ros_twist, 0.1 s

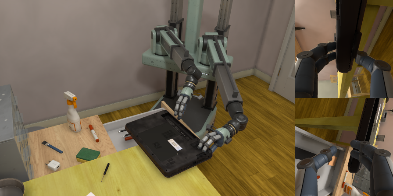R 685 205 245, 85 3 -53, 53 2 85, 26, tips 0 -22 146, 12 21 147, -12 21 147. L 879 384 256, 91 -40 -12, -11 4 -99, 25, tips 0 21 145, 12 -20 146, -12 -20 146. Camera 1652 529 1000, -74 -38 -55, -46 89 1

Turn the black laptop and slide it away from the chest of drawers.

right_twist: {linear: {x: 0.030, y: -0.017, z: -0.011}, angular: {x: 0.00, y: 0.00, z: 0.00}}
right_gripper: {position: 0.026}
right_thumb: {thumb_x: 0.000, thumb_y: 0.000, thumb_z: 0.000}
right_index: {index_x: 0.000, index_y: 0.000, index_z: 0.000}
right_middle: {middle_x: 0.000, middle_y: 0.000, middle_z: 0.000}
left_twist: {linear: {x: 0.000, y: 0.000, z: 0.000}, angular: {x: 0.00, y: 0.00, z: 0.00}}
left_gripper: {position: 0.009}
left_thumb: {thumb_x: 0.000, thumb_y: 0.000, thumb_z: 0.000}
left_index: {index_x: 0.000, index_y: 0.000, index_z: 0.000}
left_middle: {middle_x: 0.000, middle_y: 0.000, middle_z: 0.000}
